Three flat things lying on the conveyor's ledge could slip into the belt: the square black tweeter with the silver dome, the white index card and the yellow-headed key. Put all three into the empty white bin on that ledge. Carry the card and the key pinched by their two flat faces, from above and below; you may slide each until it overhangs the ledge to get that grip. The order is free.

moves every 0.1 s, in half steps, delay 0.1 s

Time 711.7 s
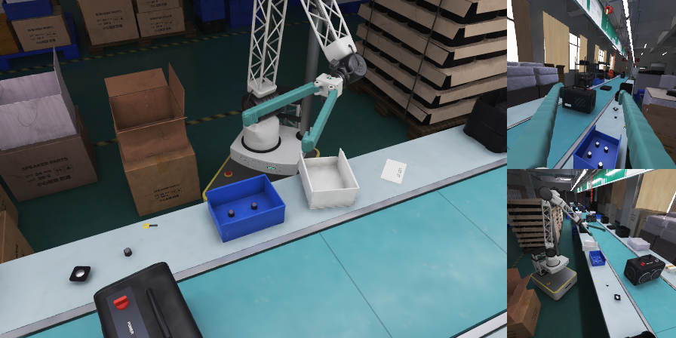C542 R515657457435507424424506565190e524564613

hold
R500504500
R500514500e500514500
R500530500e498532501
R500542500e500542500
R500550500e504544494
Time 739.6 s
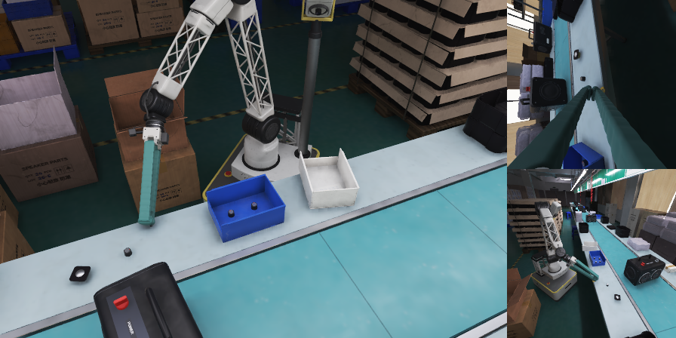C542 R411739446495556417502583556000e487597604

R492510511501528497500
R496512511504522498500
R498514510503514496500
R500512509503508496500
R500500509
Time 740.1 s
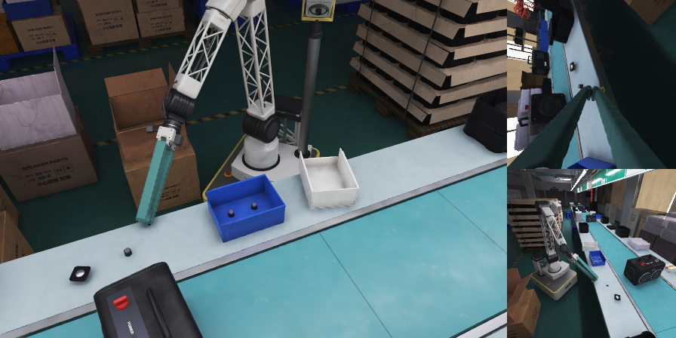C542 R410739448476557421515582554000e495596608

R499486512500500500510
R495478527498494501509
R493480545498488501520
R493494556498486501500
R496510557500484500522
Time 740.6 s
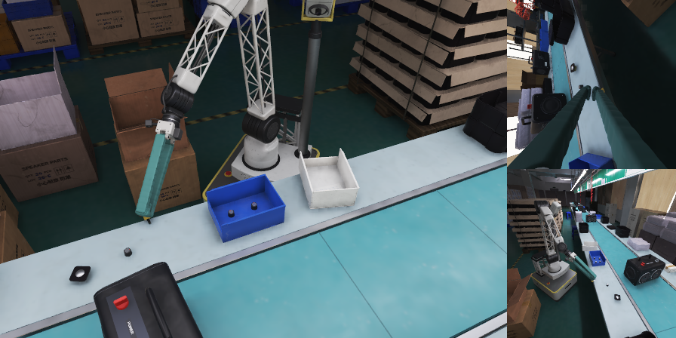C542 R409735454479557420514582555008e498595613

R496520544502486499500
R494526529504488498525
R495522513504492498500
R496514506502496499500
hold
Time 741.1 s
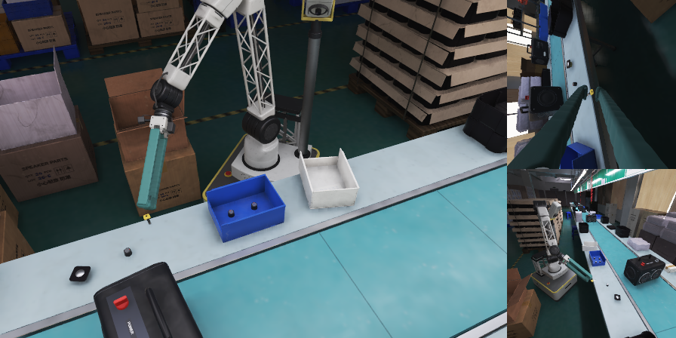C542 R408740464489557419508582557033e494595613

hold
hold
R499502494
R499508489
R498514481
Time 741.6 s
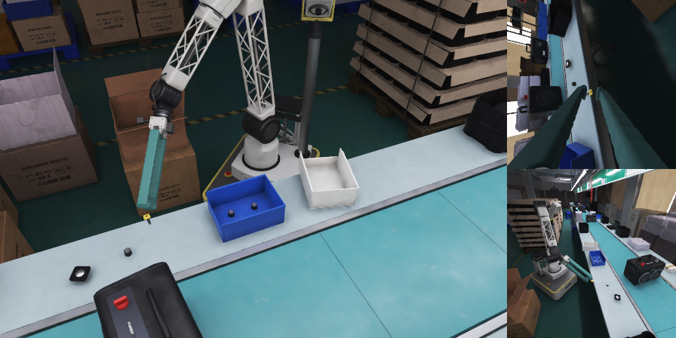C542 R407741464489557419507582557034e493596613

R495518476
R494520472
R496520473
R498518477
R498514481
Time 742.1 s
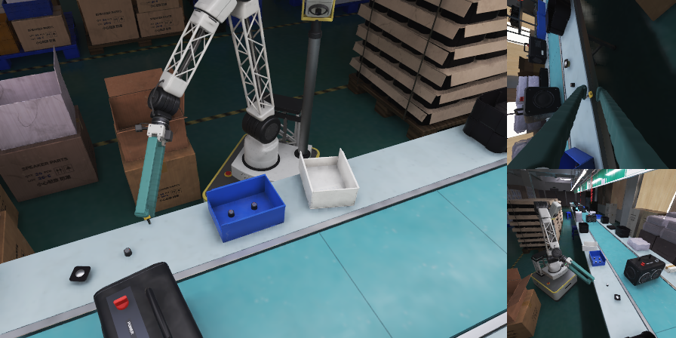C542 R406745458489558419507582557034e488597607

R499506487
R499502494
R499494498
R500486500499500498491
R500480500
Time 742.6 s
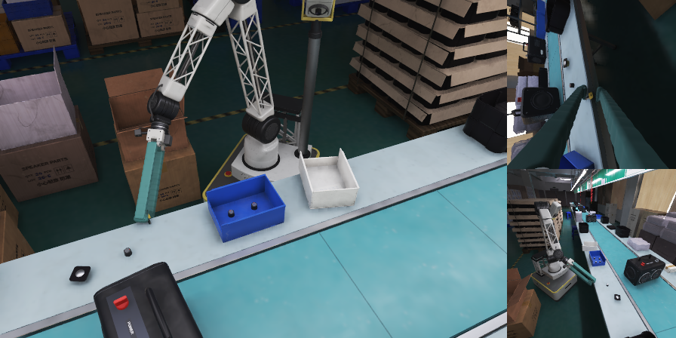C542 R406747455489558419507582557034e485597604

R500480500500500500483
R501486502
R500496504500500500476
R500500504
R500500504500500500478
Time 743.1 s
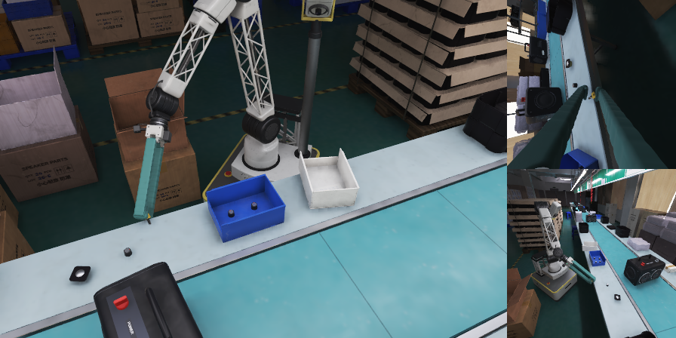C542 R406743455489558419508582557022e488597606

R501498506
R502498504
R502502504
R500502504
hold
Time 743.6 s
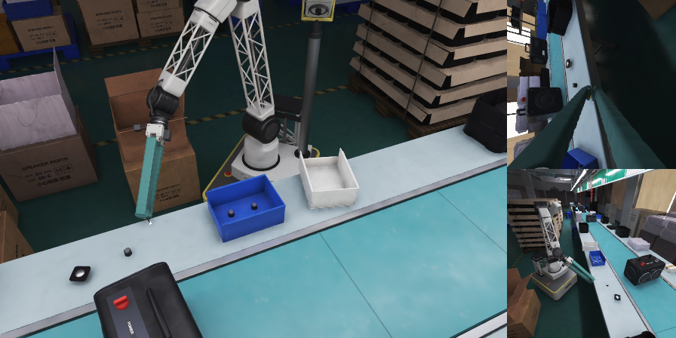C542 R406743456489557419508582557003e488597607

R501504502
hold
hold
R500496500
R502488499
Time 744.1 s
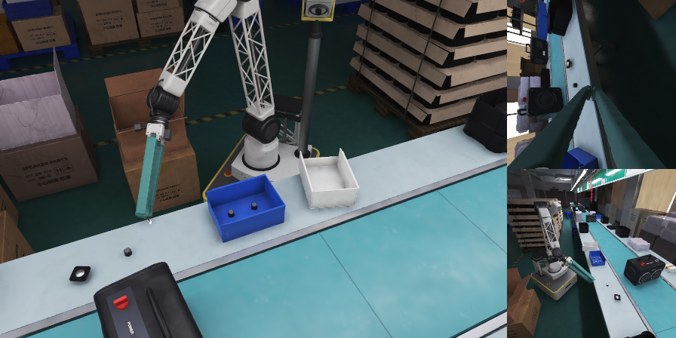C542 R406742457489557418508582556002e488597608

R501470497
R504458494
R509458481
R513466467498500501500
R512480470
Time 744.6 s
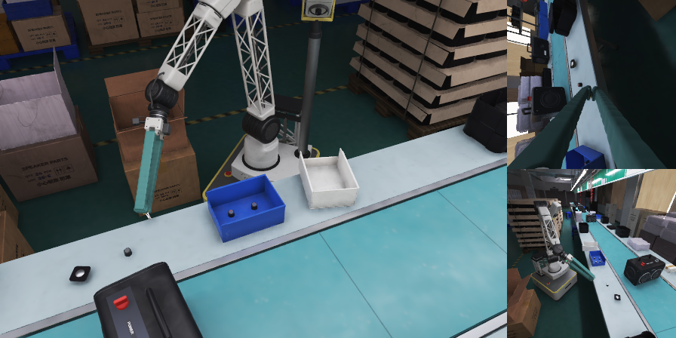C542 R407735455489558419508581557001e493596611

R510488480
R504496489
hold
hold
hold
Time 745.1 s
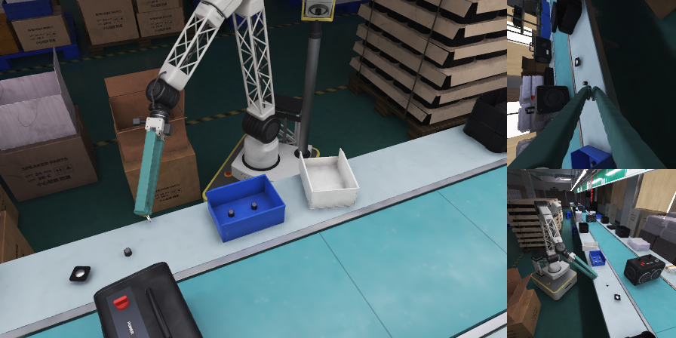C542 R409732450489557419508582557001e493596610

R512492501501498502500
R527484501502494504500
R549472501503490505500
R569464501503484505500
R584456505503482507500
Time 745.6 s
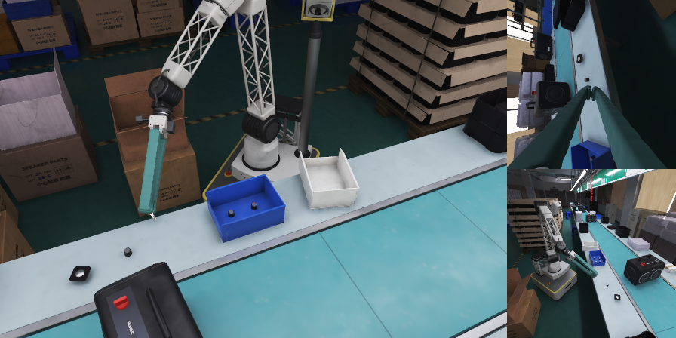C542 R415729450491558419503582558001e497595613

R592456508504480509500
R595456513504478509500
R595460515503478507500
R597464519505480506500
R599466522506480508500
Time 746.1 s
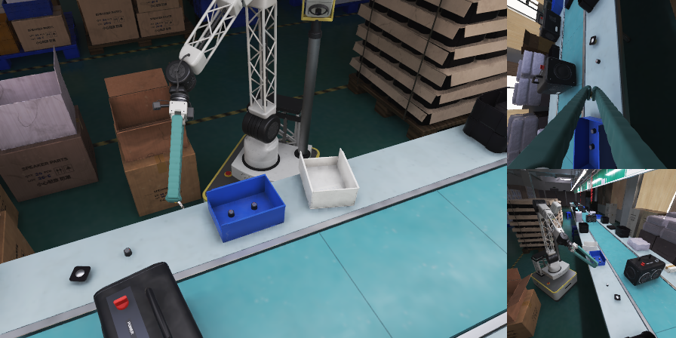C542 R439717452499560420486579560001e510594627

R598466525506480508500
R598468525505480506500
R599472527505482506500
R598476529505482506500
R599478531506482504500
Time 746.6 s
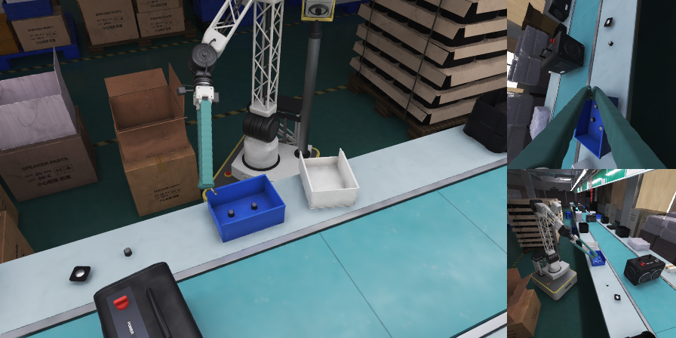C542 R466708459505565424470574561001e520595644

R599482531505484502500
R600484530505484502500
R602486529505484502500
R600490530506484499500
R603492531505486497500
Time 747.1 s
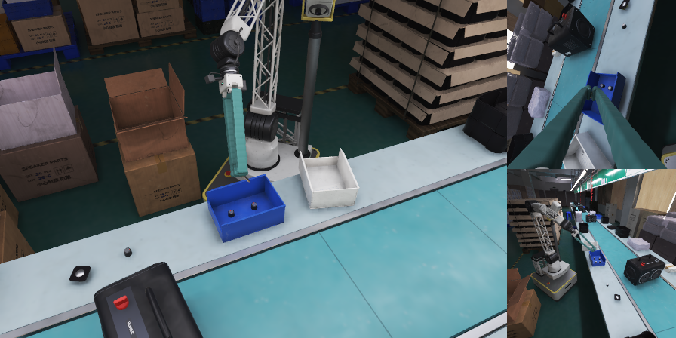C542 R492704467510569428458569559001e522597661

R604498529505486496500
R604500529504486494500
R604506529505486491500
R602508529507488490500
R604510529507488490500
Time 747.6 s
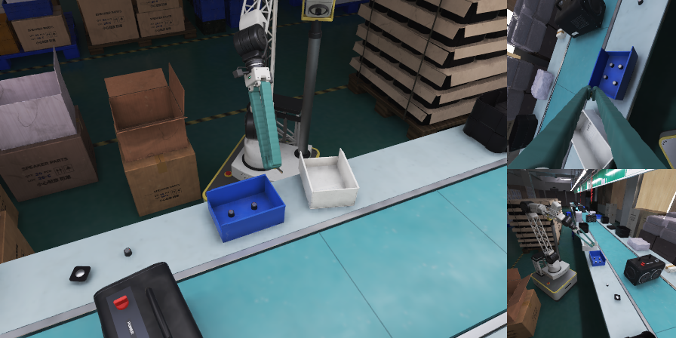C542 R520703475517571432453567558001e516599672

R605512530507488488500
R603518531507488488500
R602520534509488487500
R602520534509490487500
R600520535508490485500
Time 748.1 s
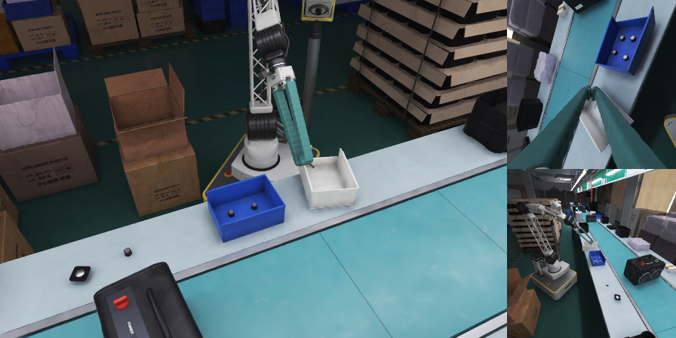C542 R547706483527573437453567558001e507600674

R594522535511490486500
R582522534511492486500
R560518525508494489500
R538512515506494493500
R519506507
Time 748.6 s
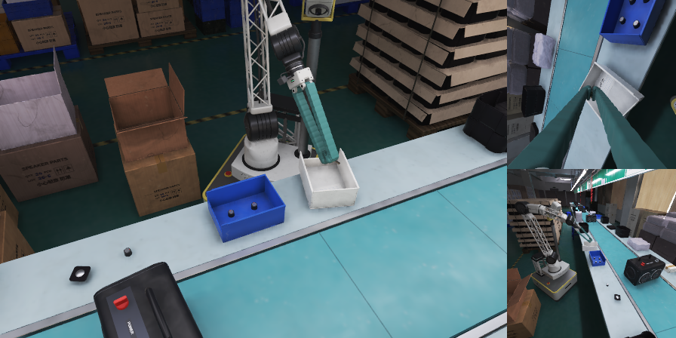C542 R569711492537574444456567560001e500600672

R505502502
hold
hold
R502506499
R505516496
